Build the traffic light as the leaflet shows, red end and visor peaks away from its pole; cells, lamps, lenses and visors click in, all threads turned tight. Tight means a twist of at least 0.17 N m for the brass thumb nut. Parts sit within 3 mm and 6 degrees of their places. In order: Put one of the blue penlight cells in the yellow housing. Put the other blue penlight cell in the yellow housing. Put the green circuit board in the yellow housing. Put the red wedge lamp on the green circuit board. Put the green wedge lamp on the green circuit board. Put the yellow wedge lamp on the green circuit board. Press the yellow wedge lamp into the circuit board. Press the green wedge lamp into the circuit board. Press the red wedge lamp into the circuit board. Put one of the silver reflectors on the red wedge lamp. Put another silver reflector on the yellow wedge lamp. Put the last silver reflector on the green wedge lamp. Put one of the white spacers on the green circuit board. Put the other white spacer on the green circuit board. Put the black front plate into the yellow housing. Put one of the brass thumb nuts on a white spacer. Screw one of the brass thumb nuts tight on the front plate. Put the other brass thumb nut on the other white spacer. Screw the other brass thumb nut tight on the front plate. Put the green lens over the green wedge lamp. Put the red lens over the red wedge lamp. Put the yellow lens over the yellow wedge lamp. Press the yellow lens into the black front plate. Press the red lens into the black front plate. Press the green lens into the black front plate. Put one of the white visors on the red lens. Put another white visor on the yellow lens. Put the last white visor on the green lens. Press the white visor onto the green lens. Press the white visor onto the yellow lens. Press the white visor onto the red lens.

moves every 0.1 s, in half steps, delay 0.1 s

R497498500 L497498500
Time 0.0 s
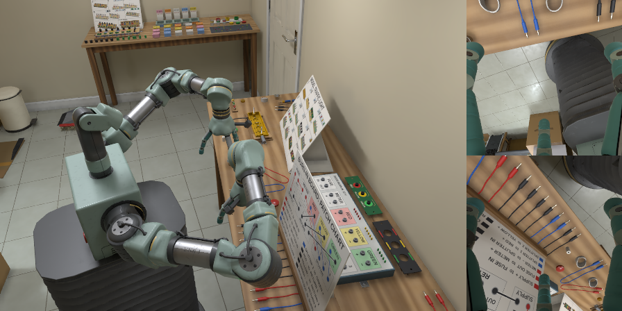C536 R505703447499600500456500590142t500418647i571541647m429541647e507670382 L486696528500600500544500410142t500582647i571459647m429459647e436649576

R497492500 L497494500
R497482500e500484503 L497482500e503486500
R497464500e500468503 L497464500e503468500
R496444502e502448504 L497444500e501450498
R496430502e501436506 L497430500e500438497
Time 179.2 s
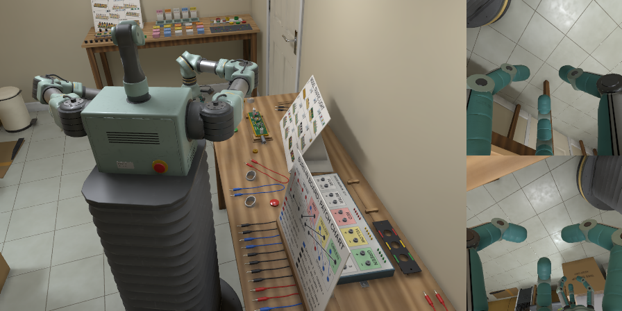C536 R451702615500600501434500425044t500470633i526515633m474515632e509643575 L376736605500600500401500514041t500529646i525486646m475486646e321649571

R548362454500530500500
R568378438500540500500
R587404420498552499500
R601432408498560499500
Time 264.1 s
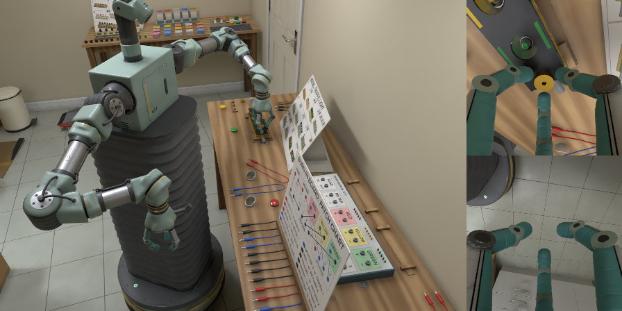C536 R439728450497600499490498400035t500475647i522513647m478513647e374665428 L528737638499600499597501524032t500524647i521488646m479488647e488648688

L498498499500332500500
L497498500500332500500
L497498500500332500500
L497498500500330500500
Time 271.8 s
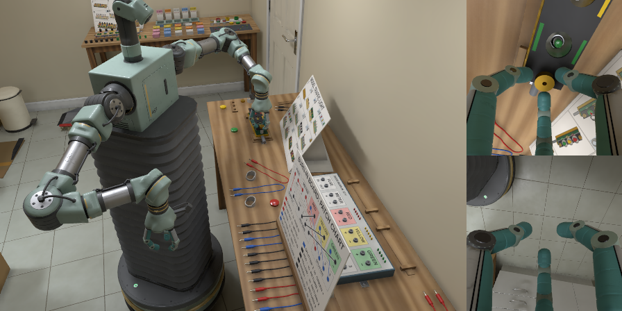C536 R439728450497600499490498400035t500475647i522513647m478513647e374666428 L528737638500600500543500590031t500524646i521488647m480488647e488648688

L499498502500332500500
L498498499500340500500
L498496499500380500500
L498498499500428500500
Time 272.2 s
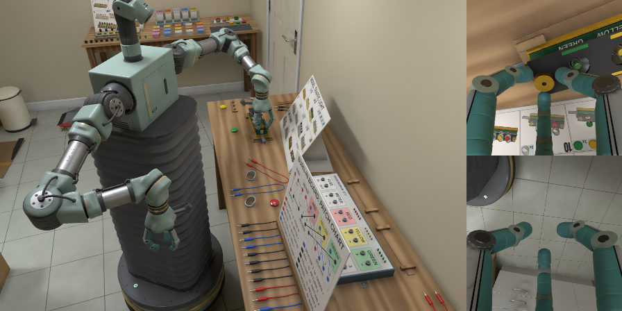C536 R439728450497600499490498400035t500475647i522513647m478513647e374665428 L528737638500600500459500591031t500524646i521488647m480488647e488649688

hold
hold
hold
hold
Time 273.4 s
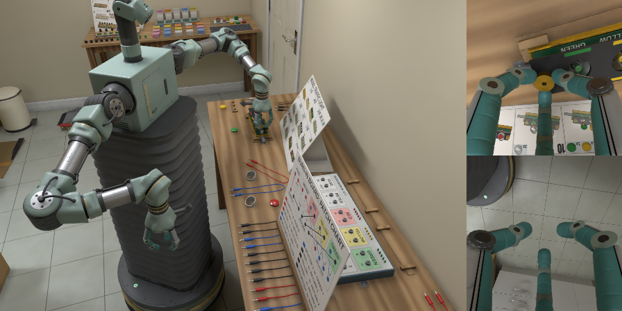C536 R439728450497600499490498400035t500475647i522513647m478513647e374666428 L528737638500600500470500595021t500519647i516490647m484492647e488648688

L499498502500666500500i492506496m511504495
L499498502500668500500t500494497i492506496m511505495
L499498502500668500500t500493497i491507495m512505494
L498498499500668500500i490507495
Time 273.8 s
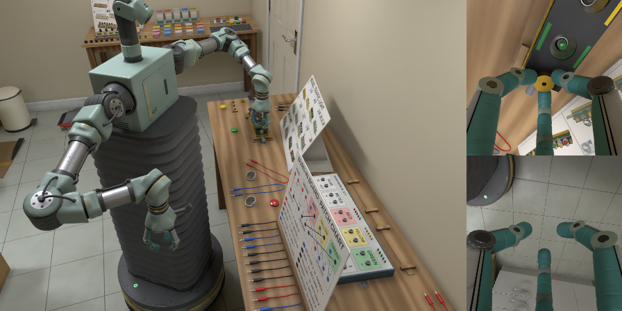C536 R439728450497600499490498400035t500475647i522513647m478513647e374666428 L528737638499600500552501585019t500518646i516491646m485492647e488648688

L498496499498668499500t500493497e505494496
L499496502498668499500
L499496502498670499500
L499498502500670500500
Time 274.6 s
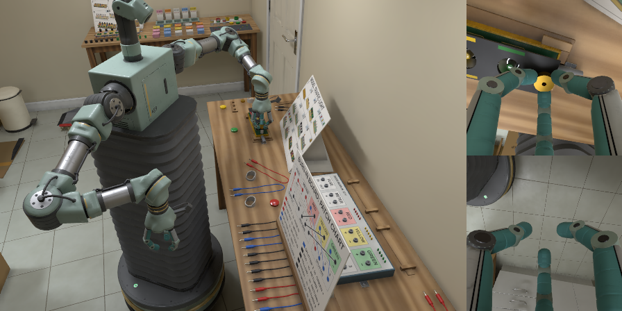C536 R439728450497600499490499400035t500475647i522513647m478513647e374665428 L528737638500600501575501434019t500518646i516491646m485492646e489647687

L500496500500668500500
L500498500498668499500
L498498499498670499500
L498498499500670500500e508490496
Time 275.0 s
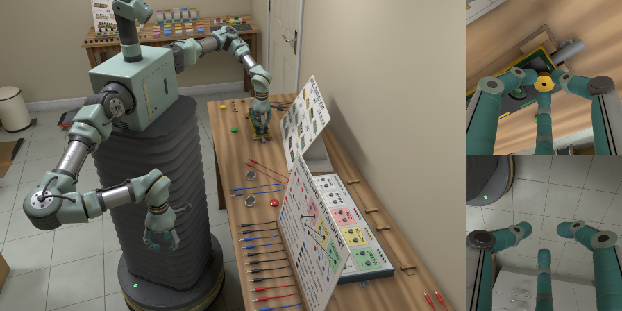C536 R439728450497600499490498400035t500475647i522513647m478513647e374666428 L528737638500600501498501400019t500518646i516491646m485492646e489646687

L497498500500670500500
L500498500500668500500
L498498499500668500500
L497498500500668500500
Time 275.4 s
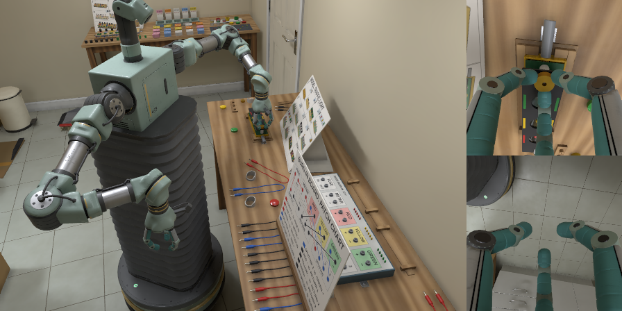C536 R439728450497600499490498400035t500475647i522513647m478513647e374666428 L528737638501600500422500438019t500518646i515491646m485492646e490645687

L497498500500668500500
L497498500500660500500
L497498500500620500500
L497498500500572500500
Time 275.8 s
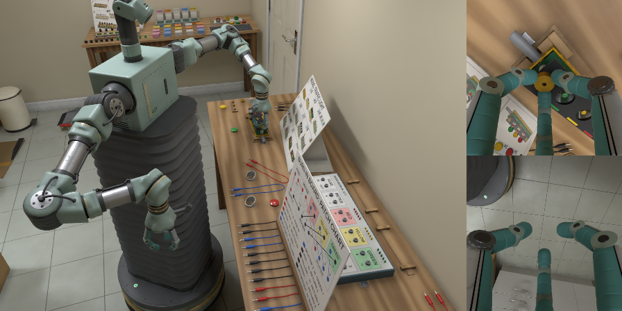C536 R439728450497600499490498400035t500475647i522513647m478513647e374666428 L528737638500600500402500518019t500518646i515491646m485492646e490644687

Lt500494497i492505496m510504496
L497496500500512500500t500495498i493504497m508503497
Le508492496
hold
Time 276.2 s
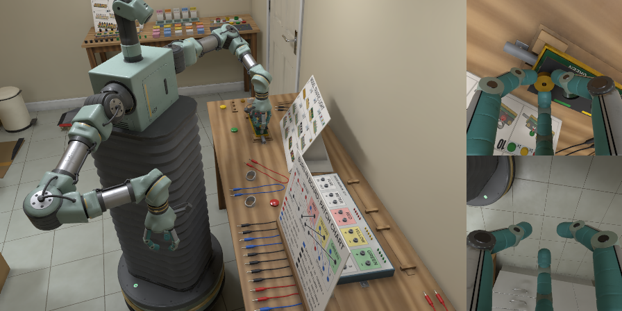C536 R439728450497600499490498400035t500475647i522513647m478513647e374666428 L528737638500600499408500539020t500518646i515491646m485492647e490644687

hold
hold
hold
hold
L498498499500496500500t500496498i495504497m507503497
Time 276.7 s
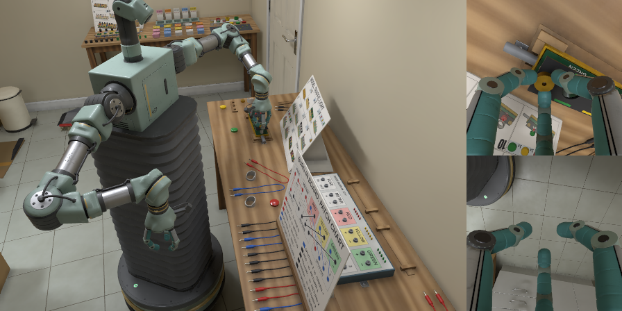C536 R439728450497600499490498400035t500475647i522513647m478513647e374666428 L528737638500600500408500540020t500518646i516491646m485492647e490643687

L498496499500490500500t500499499i498501499m502501499
L498496499500476500500t500501500i501500500m499500500
L497496500500460500500t500502500i502499500m498499500
L497496500500422500500t500503500i503498500m497498500
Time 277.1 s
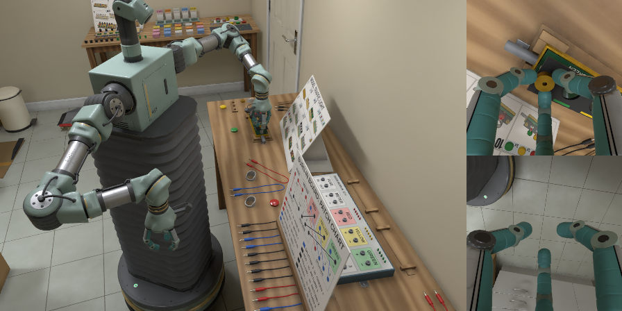C536 R439728450497600499490498400035t500475647i522513647m478513647e374666428 L528737638500600500406500534022t500520646i517491646m483491647e490643687

L497496500500388500500t500503500i503498500
L497498500500360500500t500502500m497498500
L497498500500346500500i502499500
L499498502500340500500t500501500
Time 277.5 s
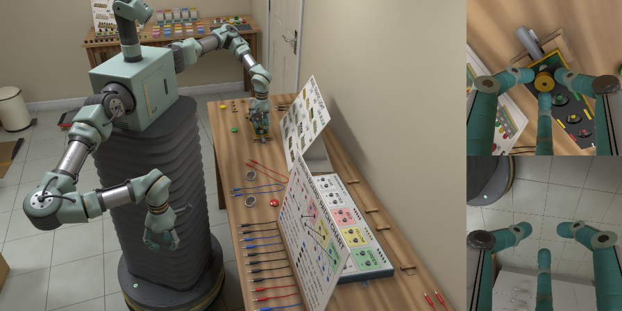C536 R439728450497600499490498400035t500475647i522513647m478513647e374666428 L528737638500600500402500479029t500523646i520489646m480489647e490644687

L500498500500338500500
L500498500500336500500
L498498499500336500500e505502496
L497496500500336500500
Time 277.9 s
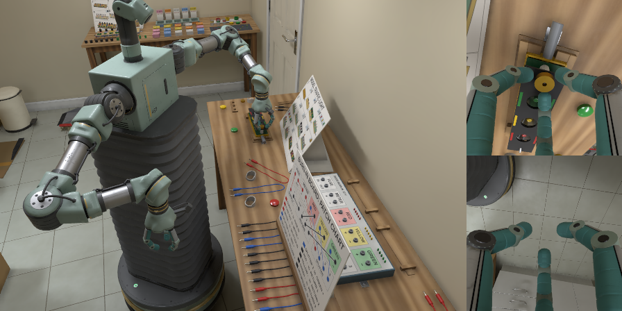C536 R439728450497600499490498400035t500475647i522513647m478513647e374666428 L528737638500600500450500413031t500524646i520488646m479489647e489645687

L497496500500338500500
L497496500500338500500
L497498500500338500500
L499498502500338500500
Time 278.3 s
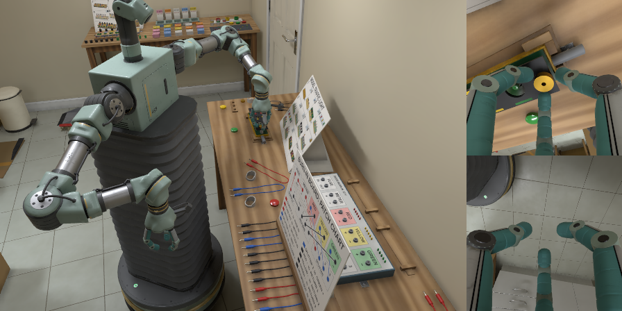C536 R439728450497600499490498400035t500475647i522513647m478513647e374666428 L528737638500600500532500405031t500524646i520488646m479489647e489646687

L499498502500338500500
L499498502500336500500
L497498500500336500500e504500498
L497498500500336500500
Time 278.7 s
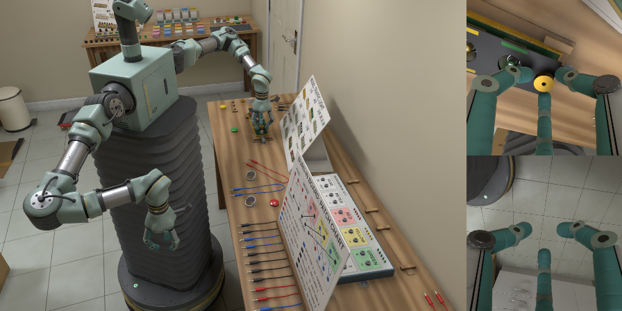C536 R439728450497600499490498400035t500475647i522513647m478513647e374666428 L528737638500600500592500461031t500524646i520488646m479489647e489647688

L498498499500338500500
L498498499500338500500
L499498502500338500500
L499496502500336500500
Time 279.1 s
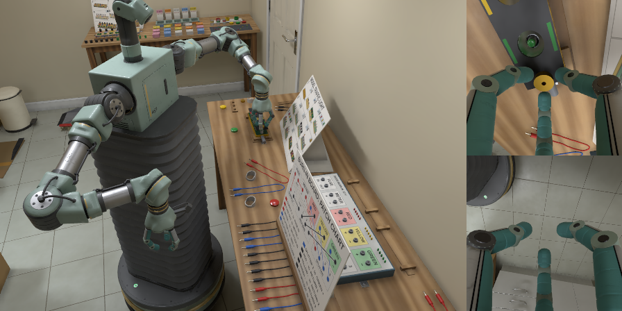C536 R439728450497600499490498400035t500475647i522513647m478513647e374666428 L528737638500600500590500543031t500524646i520488646m479489647e489647688

L499496502500336500500
L497496500500336500500
L497498500500346500500
L497498500500384500500
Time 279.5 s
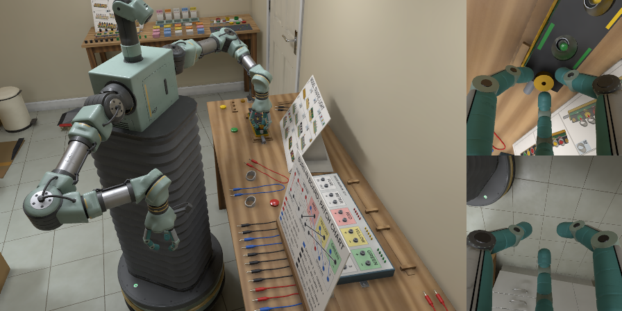C536 R439728450497600499490498400035t500475647i522513647m478513647e374666428 L528737638500600500527500596031t500524646i520488646m479489647e488648688

hold
hold
hold
hold
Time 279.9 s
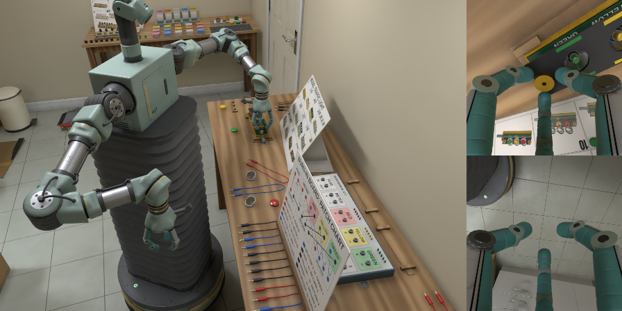C536 R439728450497600499490498400035t500475647i522513647m478513647e374666428 L528737638500600500488500599031t500524646i520488646m479489647e488649688

hold
L498498499500504500500t500497500i497502500m505502499
L500498500500510500500t500496500i496502500
L500498500500522500500m505502500
L499498502498540499500t500496500i496502500m504502500
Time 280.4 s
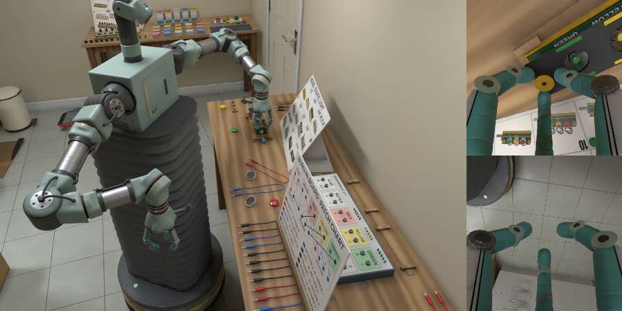C536 R439728450497600499490498400035t500475647i522513647m478513647e374666428 L528737638500600500489500599026t500521646i518489646m482490646e488649688

L497498500498576499500t500496500i496502500m504502500e505494496
L497498500498612499500t500499500i499501499m502501499
L497498500500642500500t500497498i495504497m506503497
L497500500500656500500t500494497i491507495m510505495
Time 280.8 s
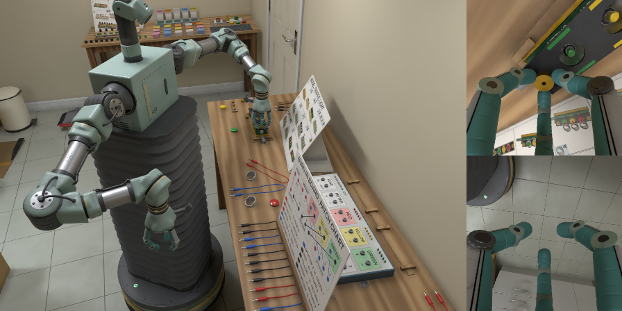C536 R439728450497600499490498400035t500475647i522513647m478513647e374666428 L528737638500600499520501598022t500519647i516490647m484491647e488648688

L499498502500660500500m510505495
L499498502500662500500t500493497i491507495m511505495
L499498502501662498500e508492496
L499498502501664498500
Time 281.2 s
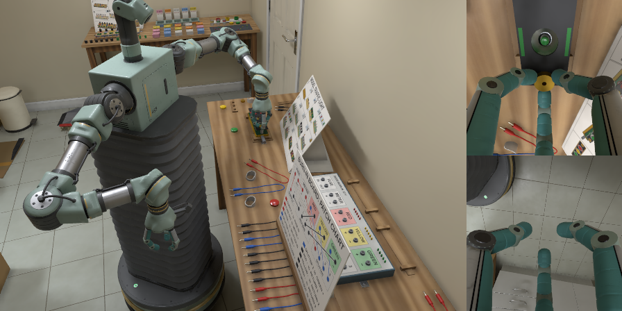C536 R439728450497600499490499400035t500475647i522513647m478513647e374666428 L528737638499600500585501553020t500519646i516491646m485492646e488648688

L500498500501664498500
L500498500500664500500
L500498500500662500500
L500498500500662500500
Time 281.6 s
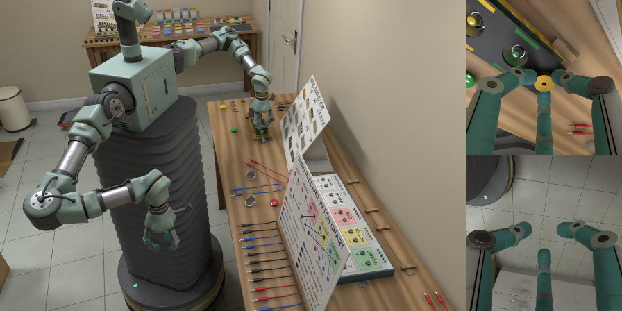C536 R439728450497600499490499400035t500475647i522513647m478513647e374666428 L528737638500600500596501471020t500518646i516491646m485491646e489647687

L500498500498662499500
L500498500498664499500e504494498
L500498500498664499500
L500498500500664500500
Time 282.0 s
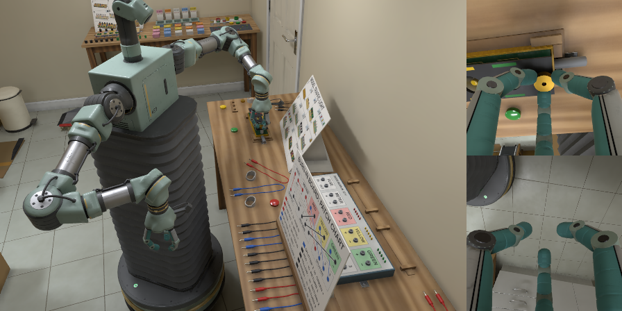C536 R439728450497600499490498400035t500475647i522513647m478513647e374666428 L528737638500600500543501410020t500518646i516491646m485491646e489646687

L498498499500664500500
L498498499500664500500e509490495
L498498499500662500500
L498498499500662500500
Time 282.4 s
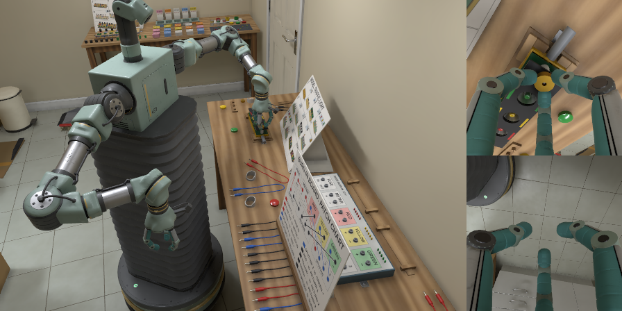C536 R439728450497600499490498400035t500475647i522513647m478513647e374666428 L528737638500600500460500408020t500518646i515490646m485492646e489645687

L498498499500662500500
L498498499500664500500
L498498499500664500500i493509496m513503494
L498498499500656500500
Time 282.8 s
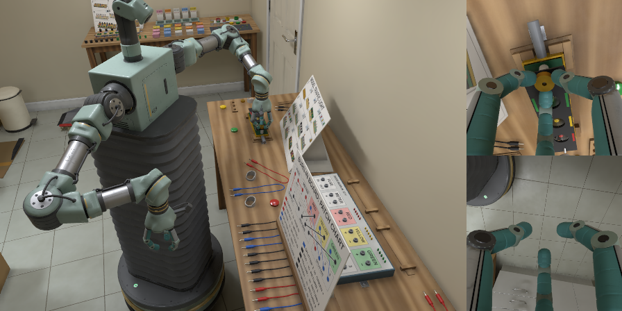C536 R439728450497600499490498400035t500475647i522513647m478513647e374666428 L528737638500600501405500468020t500518646i514489646m484494646e490644687

L497498500500616500500i495510496m514501494
L497498500500570500500
hold
Li495511496m514499495
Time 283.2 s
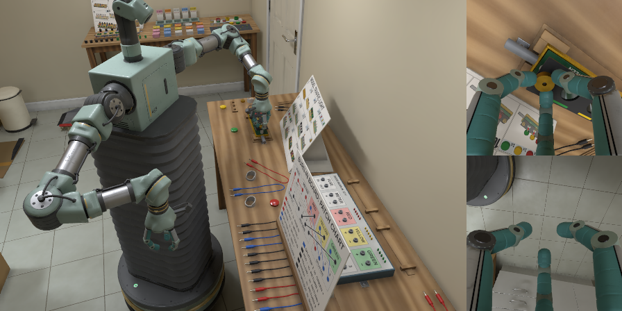C536 R439728450497600499490498400035t500475647i522513647m478513647e374666428 L528737638500600500406500535019t500518646i514489646m484494646e490644687

hold
hold
L497498500498502499500t500495498i495507497m509502496
Lt500498499i498503499m503500499
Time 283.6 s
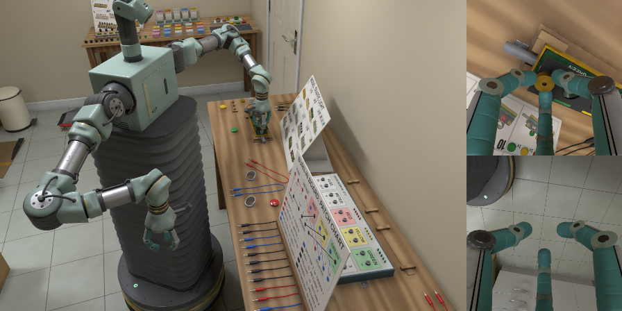C536 R439728450497600499490498400035t500475647i522513647m478513647e374666428 L528737638500600500408500539019t500518646i514490646m485493646e490644687

Lt500501500i500499500m499500500
L497496500499494502500t500502500i502499500m498499500
L498496499499460502500t500503500i503499500m498498500e508494496
L500496500500418500500t500504500i504498500m497498500
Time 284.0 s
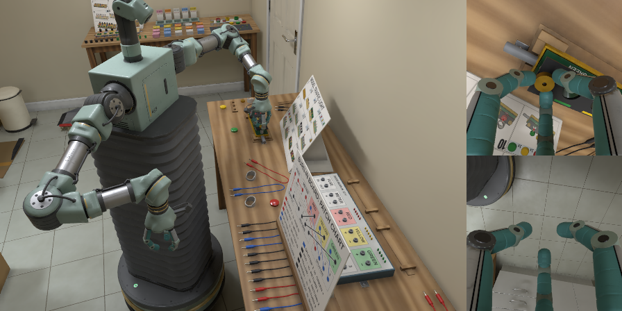C536 R439728450497600499490498400035t500475647i522513647m478513647e374666428 L528737638501600500408501539023t500520646i515488646m482493646e490644687

L500498500500384500500t500505500i506498500m495495500
L497498500500366500500
L496498502500360500500i504500500
L497498500500358500500
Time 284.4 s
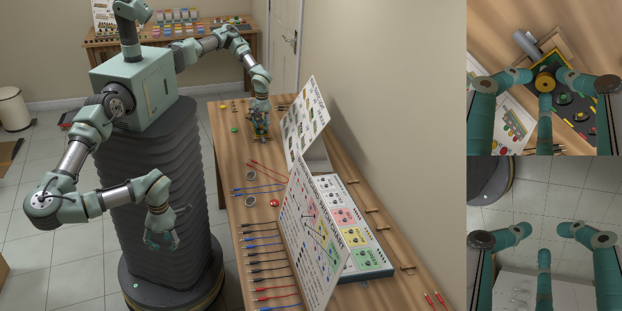C536 R439728450497600499490498400035t500475647i522513647m478513647e374666428 L528737638500600500400500492033t500525646i521487646m478489646e490644687

L499498502500358500500
L497498500500356500500
L499496502500356500500
L497496500500356500500
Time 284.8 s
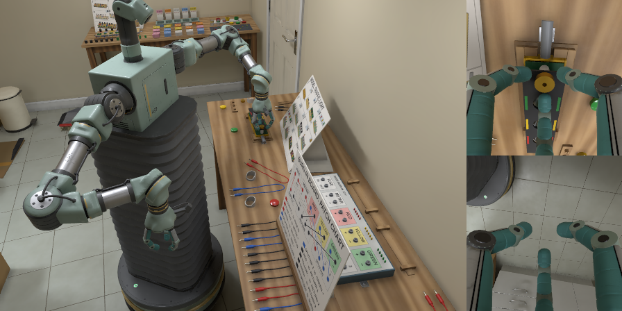C536 R439728450497600499490498400035t500475647i522513647m478513647e374666428 L528737638500600500431500427036t500526646i523487646m477487646e489645687

L498498499500358500500e504500498
L498498499500358500500
L498498499500358500500
L500498500500364500500
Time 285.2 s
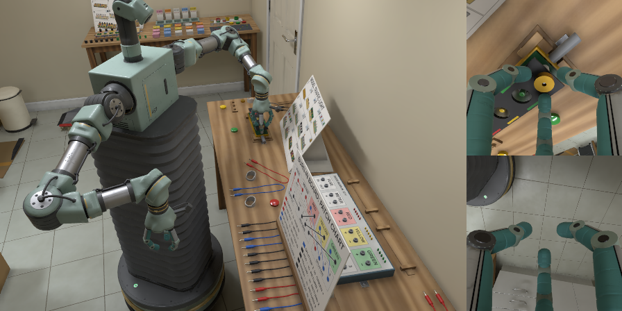C536 R439728450497600499490498400035t500475647i522513647m478513647e374666428 L528737638500600500499500400036t500526646i523487646m477487646e489646687

L499498502500398500500
L499498502500438500500
hold
hold
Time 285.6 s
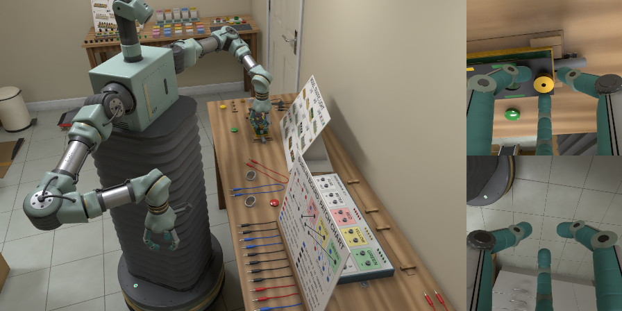C536 R439728450497600499490498400035t500475647i522513647m478513647e374666428 L528737638500600500555500417036t500526646i523487646m477487646e489646687

hold
hold
L497496500t500497500i497502500m504501500
Lm504502500
L497496500498500499500t500497500i497502500m504502500
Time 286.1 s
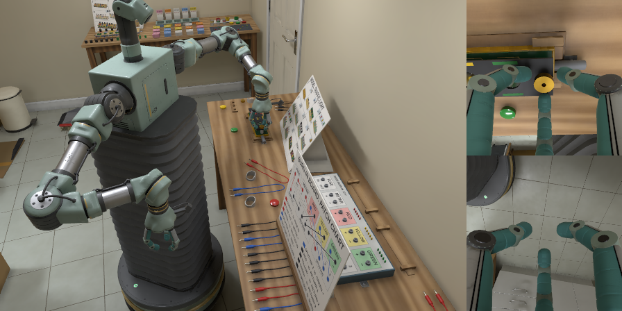C536 R439728450497600499490498400035t500475647i522513647m478513647e374666428 L528737638500600500559500419035t500525646i522487646m477487647e489646687

Lt500497500i496502500m504502500
Lt500497500m504502500
Lt500497500i496502500m504502500
Lt500497501i496502500m504503500
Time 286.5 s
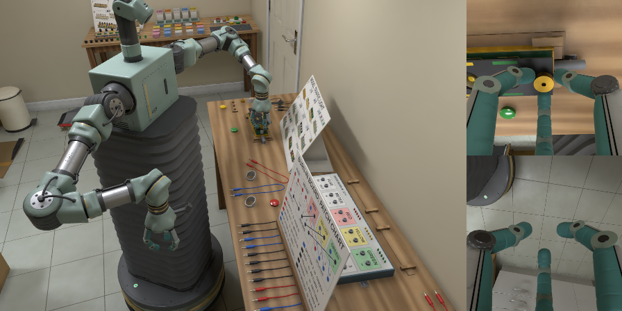C536 R439728450497600499490498400035t500475647i522513647m478513647e374666428 L528737638500600500559500419025t500521646i518490646m482490647e489646688

L499498502500504500500t500497501i501500500m500500499
L499498502500526500500t500496500i501500500m500500499
L499498502500554500500t500497498i494504497m507504497
L497498500501584498500t500493496i488507494m513507494
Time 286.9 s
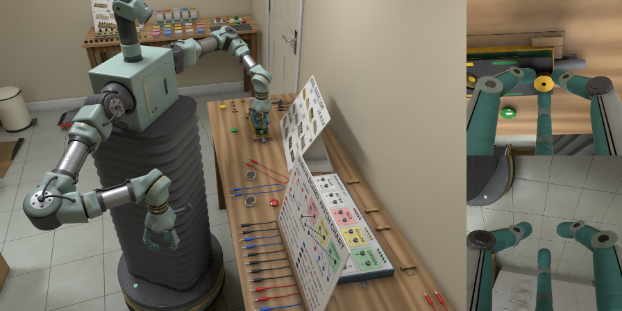C536 R439728450497600499490498400035t500475647i522513647m478513647e374666428 L528737638500600500557500418023t500518647i518490647m483490647e489646688

L497498500501602498500t500490494i484509492m518510491
L497498500501608498500m518507491
L498498499500606500500i487510493e508492496
L498498499500592500500m519503492
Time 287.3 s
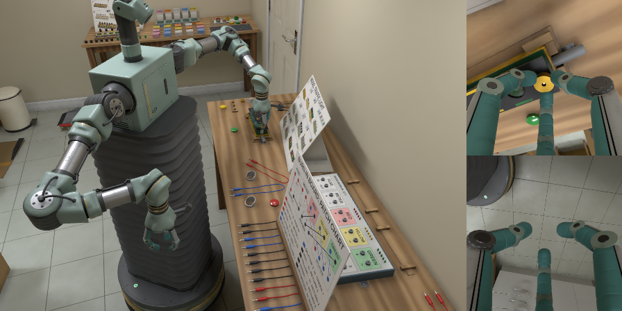C536 R439728450497600499490498400035t500475647i522513647m478513647e374666428 L528737638500600500514500401019t500517645i514489646m483495646e489646688

L500496500500574500500i491514493m520501492
L500496500500548500500i492515493m520500492
hold
L500498500i491518492m518497493
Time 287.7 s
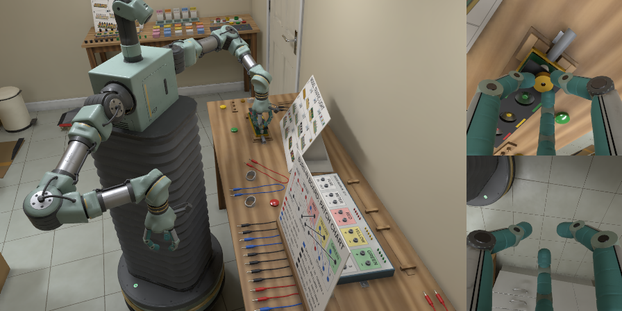C536 R439728450497600499490498400035t500475647i522513647m478513647e374666428 L528737638500600500472500404018t500517645i513486646m484497646e489645687

hold
Li491520492m518495493
hold
Lt500493497i491513494m513500495
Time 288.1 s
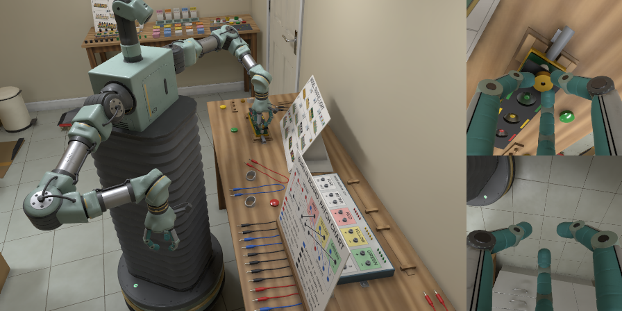C536 R439728450497600499490498400035t500475647i522513647m478513647e374666428 L528737638500600500468500405018t500517645i513487646m485496645e489645687

Lt500497499i497505498m504500499
Lt500501500i500499500m499501500
Lt500502500i502499500m498500500
Lt500503500i503498500m498499500
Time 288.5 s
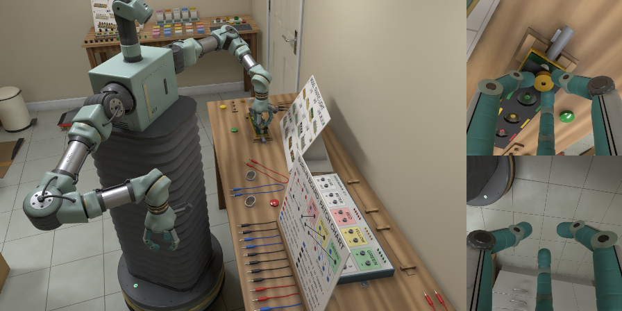C536 R439728450497600499490498400035t500475647i522513647m478513647e374666428 L528737638500600500467500405020t500518646i514486646m483496646e489645687

Lt500504500i504498500m498498500
Lt500506500i506499500m495493500
Li506501500m494492499
Lt500503501m496492500
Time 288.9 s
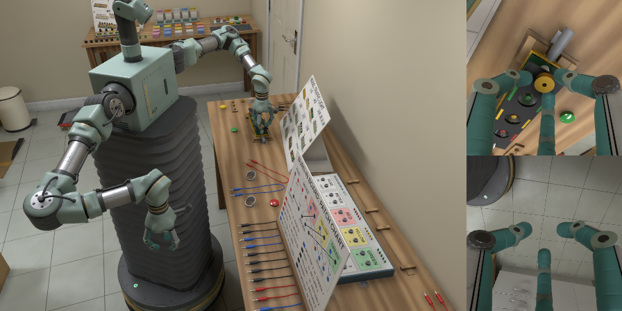C536 R439728450497600499490499400035t500475647i522513647m478513647e374666428 L528737638500600500467500406029t500523646i518484646m479494646e490645687

Lm499496501
Li501501501
Li501501500
L497496500m501500500
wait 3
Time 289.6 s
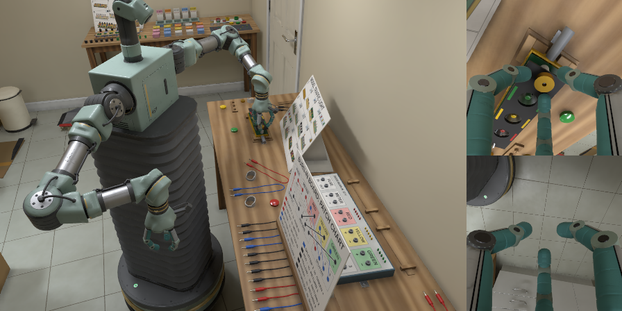C536 R439728450497600499490498400035t500475647i522513647m478513647e374666428 L528737638500600500467500405037t500526647i523487646m477487647e489645687

L501498498t500495500i497502500m504502500
L504498498i496502500m505503500
Lt500495500i496502500m505503500
Lt500495500i496502500m505503500
Lt500495500i496502500m505503500
